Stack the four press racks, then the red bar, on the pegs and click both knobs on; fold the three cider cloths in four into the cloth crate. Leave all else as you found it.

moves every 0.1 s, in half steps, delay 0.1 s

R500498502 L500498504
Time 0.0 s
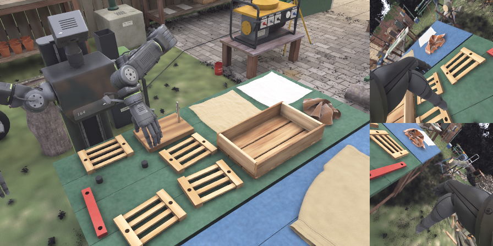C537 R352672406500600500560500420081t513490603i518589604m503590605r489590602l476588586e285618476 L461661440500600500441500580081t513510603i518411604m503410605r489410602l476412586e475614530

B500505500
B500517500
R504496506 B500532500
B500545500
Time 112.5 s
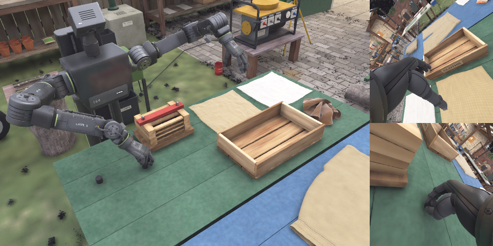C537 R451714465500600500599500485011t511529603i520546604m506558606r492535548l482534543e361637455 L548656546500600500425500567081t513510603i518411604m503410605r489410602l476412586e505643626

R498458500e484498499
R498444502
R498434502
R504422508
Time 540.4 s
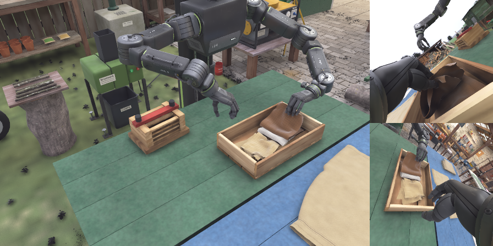C537 R530661469500600500600500503034t512516605i518562605m504563605r490563602l477565592e448613510 L602693510448579468567562541000t513468606i519456606m505458607r489461603l476461592e639649602

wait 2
L502500502
L504504502500500498500
L506506502502500496500
L506508502502498494500
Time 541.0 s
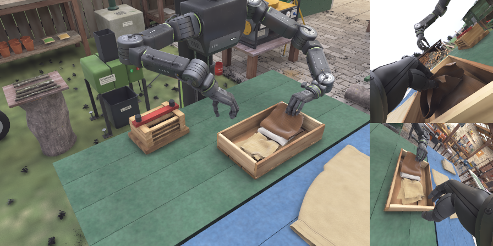C537 R530661469500600500600500503034t512516605i518562605m504563605r490563602l477565592e448613510 L603693510448579468567561542000t513468606i519456606m505458607r489461603l476461592e639649601

L506510504504498492500
L506510504504498492500
L506510504504498494500
L506510504504498494500
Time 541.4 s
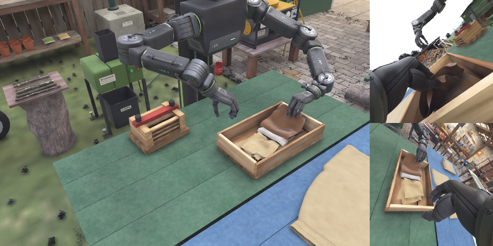C537 R530661469500600500600500503034t512516605i518562605m504563605r490563602l477565592e448613510 L604695510452582469569557544000t513468606i519456606m505458607r489461603l476461592e639648601

L506512506504500492500
L506512506504500492500
L504510506504498492500
L504510506504498492500
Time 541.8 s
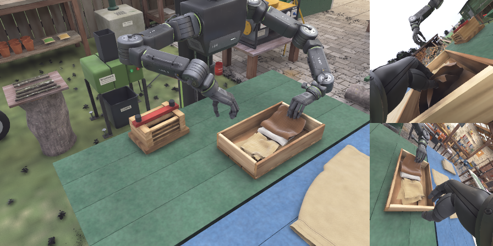C537 R530661469500600500600500503034t512516605i518562605m504563605r490563602l477565592e448613510 L605697511455585471572553546000t513468606i519456606m505458607r489461603l476461592e640648601

L502510508504498492500
L502510510504500492500
L500508510504498492500
L500508510504498492500
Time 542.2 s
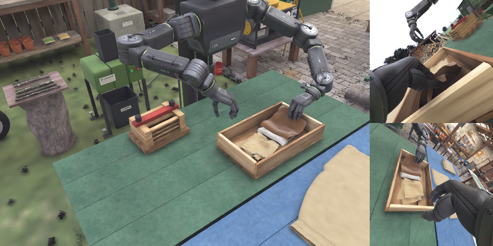C537 R530661469500600500600500503034t512516605i518562605m504563605r490563602l477565592e448613510 L605700512460588473573548548000t513468606i519456606m505458607r489461603l476461592e640646601

L499510512504498492500
L497508512504500494500
L498506510504500494500
hold
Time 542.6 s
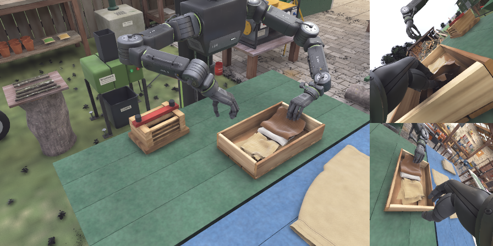C537 R530661469500600500600500503034t512516605i518562605m504563605r490563602l477565592e448613510 L605701513463590476575544550000t513468606i519456606m505458607r489461603l476461592e641645602

hold
hold
Lt503468485i497517492l500499500
L500498504t501479491i498510496m499505496r500496500l499496500
Lt500494497i499500499m498497498r500491500l500491500
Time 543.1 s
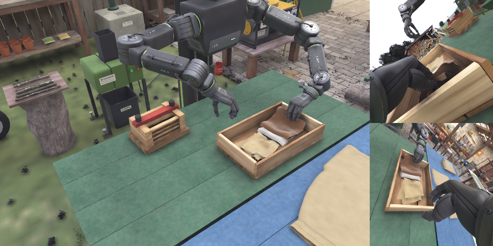C537 R530661469500600500600500503034t512516605i518562605m504563605r490563602l477565592e448613510 L605702513465591476576542550000t513468606i519456606m505458607r489461603l477460592e641645602

Lt499502498i499495499m499493498r500490500l500489500
Lt500503499m499493499r500492500l501492500
Lt500503499i499495499m499495500
Li500498500
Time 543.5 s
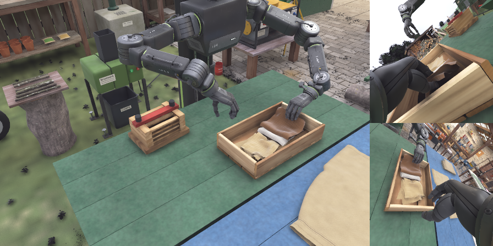C537 R530661469500600500600500503034t512516605i518562605m504563605r490563602l477565592e448613510 L605702514465591476576542550005t513470604i518452605m504451605r489451602l477450592e641645602

Lm500500501
L500496502500500498500t500503500i500497500m500497500r500496500l500496500
L500494502502500496500i500497500
L502492504504500492500t500505500i500495500m500496499r500495500l500495500
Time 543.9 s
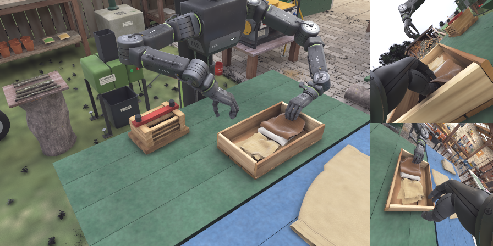C537 R530661469500600500600500503034t512516605i518562605m504563605r490563602l477565592e448613510 L605702513465591477576542550010t513472604i518449605m503449605r489449602l477447592e642644602

L502490504506500490500t500505500i500495500m500496500r500496500l500495500
L502488504506500490500m500496500r500496500l500496500
L502488504506500490500t500506500i500495500m500494500r500495500l500494500
L502488504506500492500t500504500m500496500l500496500
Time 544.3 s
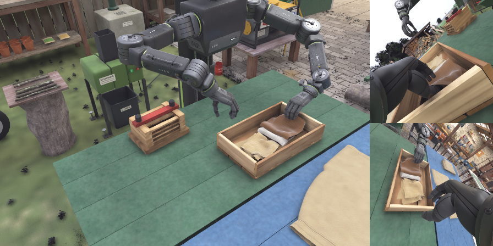C537 R530661469500600500600500503034t512516605i518562605m504563605r490563602l477565592e448613510 L606700514470593480578536552021t512477604i518444605m503444605r489443603l477442592e643640601

L500490504504500492500t500506500i500494500m500494500r500494500l500494500
L502488504504500494500i500497500m500497500r500497500l500497500
L502488504502500494500t500506500i500494500m500494500r500494500l500494500
L504486506502500494500t500504500i500497500m500497500r500497500l500497500
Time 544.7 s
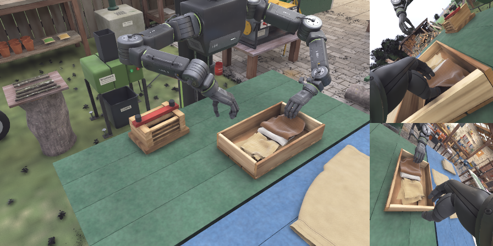C537 R530661469500600500600500503034t512516605i518562605m504563605r490563602l477565592e448613510 L606699514474595483579531553032t512483604i518438605m503438605r489438603l477436592e643637601

L504484506502500496500t500506500i500495500m500496500r500495500l500496500
L508478506504500496500m500497500l500497500
L508472508504500494500i500497500
L510464510506500490500
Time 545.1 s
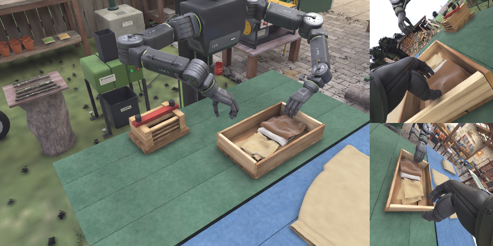C537 R530661469500600500600500503034t512516605i518562605m504563605r490563602l477565592e448613510 L607696515477596485580528553042t512488604i518434605m503434605r489433603l477431592e644633601

L512454511507500488500
L512444509509500486500
L512434509511498484500
L512428509513496483500
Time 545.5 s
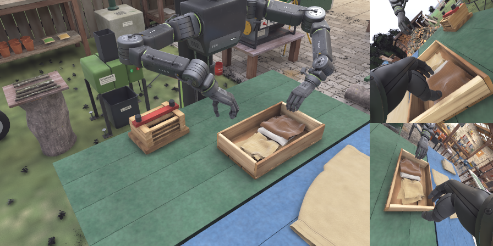C537 R530661469500600500600500503034t512516605i518562605m504563605r490563602l477565592e448613510 L609688516484598489582519554044t512489604i518432605m503433605r489433603l477431592e646624601

L510424506513498481500
L508430504513498481500
L504442504513500483500
L502458504511500486500
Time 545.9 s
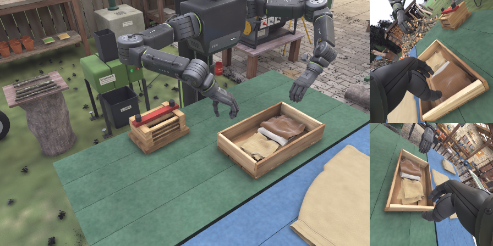C537 R530661469500600500600500503034t512516605i518562605m504563605r490563602l477565592e448613510 L611676517495600496582506557044t512489604i518432605m503433605r489433603l477431592e645611600

hold
hold
hold
hold
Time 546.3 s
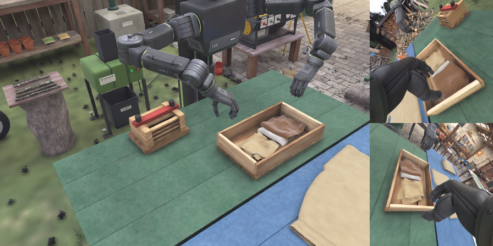C537 R530661469500600500600500503034t512516605i518562605m504563605r490563602l477565592e448613510 L611672517500600500582500557044t512489604i518432605m503433605r489433603l477431592e644608599

R500494508500502500500t500498500i500502500m500502500r500502500l500502500 L500494510500496500500t500502500i500498500m500498500r500498500l500498500
R497490514t500499500m500501500r500501500l500501500 L499488520500494500500m500497500r500497500l500497500
R495486522500504500500t500495500i500505500m500505500r500505500l500505500 L500482532500490500500t500504500i500496500m500495500r500495500l500496500
R493482528500506500500t501499500i500501500m500501500r500501500l500501500 L502476540500486500500t500502500i500498500m500498500r501498500l500498500
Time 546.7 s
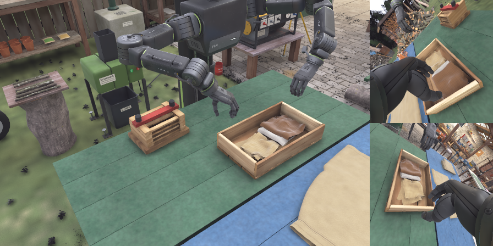C537 R530660470500600500600500502037t512514605i518564605m504564606r489564602l477567592e447613511 L611671520500600500580500559048t512491604i518430605m503430605r489430603l477427592e645606602

R493480530500508500500t501494500i500506500m500506500r500506500l500506500 L502476546500484500500t500505500i500495500m500495500r501495500l501498500
R493478530500508500500t500499500i500501500m500501500r500501500l500501500 L502474546500484500500t500502500i500498500m500499500r500498500l500499500
R493478530500508500500t500493500i500507500m500506500r500507500l500506500 L500474546500484500500t500507500i500494500m500494500r500493500l500494498
R493480530500508500500t500498500i500501500m500501500r500502500l500501500 L500474544500484500500t500502500i500499500m500498500r500499500l500498499
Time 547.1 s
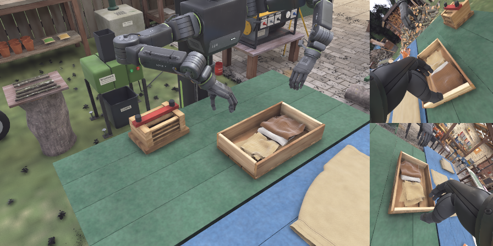C537 R529657475500600500600500497045t513510605i518568606m504568606r489569602l477571592e443614514 L612666527501600500574500567056t512495604i518426605m503426605r489426603l477425592e647600610

R491480530500508500500t500493500i500507500m500507500r500507500l501503500 L500474546500484502500t501507500i500494500m500493500r500494499l500494498
R491480530500508500500t500497500i500502500m500503500r500502500l500501499 L502474546500484502500t501502500i500498500m500498500r500499499l500498499
R492478532500508500500t500492500i500508500m500508500r500508500l500507498 L502474546500482500500t500507500i500493500m500493500r500493500l500493497
R492478532500508500500t500496500i500503500m500504500r500503500 L502476546500482500500t500502500i500498500m500499500r500498500l500497499
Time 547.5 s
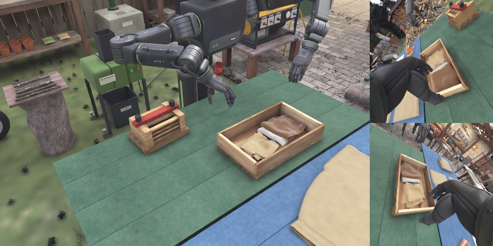C537 R527654480500600500600500492057t513505605i518574606m504574606r489574603l477573592e440615517 L612662535500600499567500574066t513500604i518421605m503421605r490421602l477422591e648595618

R493478530500506500500t500492500i500508500m500508500r500508500l500507497 L500474546500484500500t500507500i500493500m500493500r500493500l499493497
R493480530500506500500t500496500i500504500m500504500r500504499l499506498 L500474544500484500500t500502500i500498500m500498500r500498500l499497499
R493482528500506500500t500492499i500509499m500509499r500509499l499507497 L500476540502486500500t500507499i500493499m500493500r500493500l499494497
R493484524500506500500t500496500i500504500m500504500r500505500 L500480536502488500500t500502500i500498500m500497500r500497500l500498499
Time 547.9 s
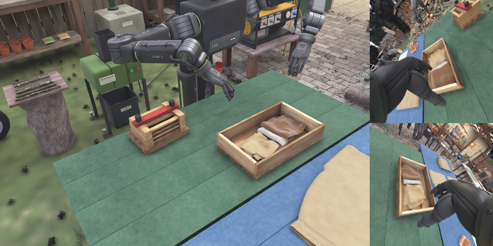C537 R526650484500600500599500488072t512497605i518582606m503582606r489582602l477580590e437616519 L612658542500600499559500581078t513506604i518415605m503416605r489415602l476416588e648590627

R495488518t500492499i500507499m500508500r500507500l500507496 L501484530500490500500t500505499i500495499m500495500r500495500l500496498
R497490514500504500500r500505500l500505497 L501488522500492500500
R498492510
L500498508
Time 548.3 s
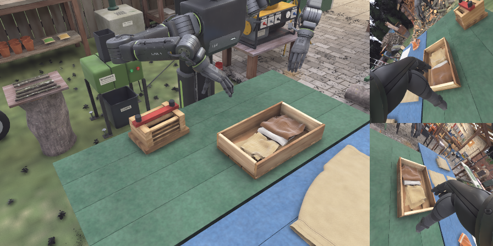C537 R525648487500600500599500486081t512490603i518588604m503589606r489589602l477585587e436617521 L612656546500600499555500584081t512510603i518411604m503411605r489410602l476412586e648588631

R500498504
hold
hold
hold
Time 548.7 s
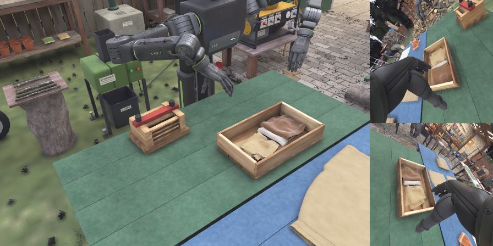C537 R525648487500600500599500485081t512490603i518589604m503589606r489590602l477585587e436617521 L612656546500600500555500584081t512511603i518411604m503411605r489410602l476412586e648588632

hold
hold
hold
hold
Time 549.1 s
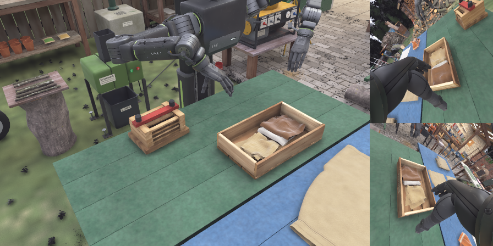C537 R525648487500600500599500485081t512490603i518589604m503589606r489590602l477585587e436617521 L612656546500600500555500584081t512511603i518411604m503411605r489410602l476412586e648588632

R500498504
hold
hold
hold
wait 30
done
